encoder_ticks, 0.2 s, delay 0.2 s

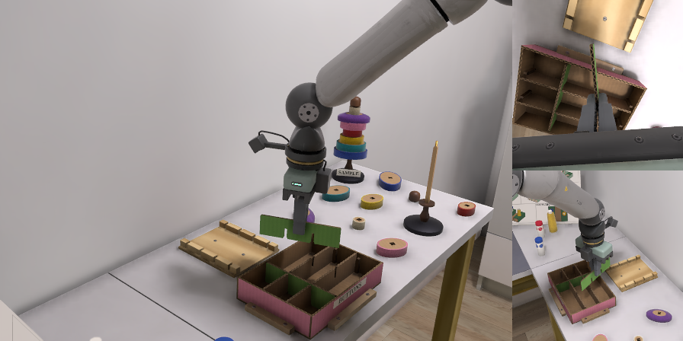R joints -8 40 19 97 -17 46 10, 549 202 101, 1 0 -100, 41 -91 0, 3. Torso joints 511. Camera 16 963 599, 59 -70 -39, -76 -65 3
1955,2505,2262,3148,1852,2567,2167,3,511

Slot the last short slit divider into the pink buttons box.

1911,2458,2206,3258,1897,2493,2359,0,511
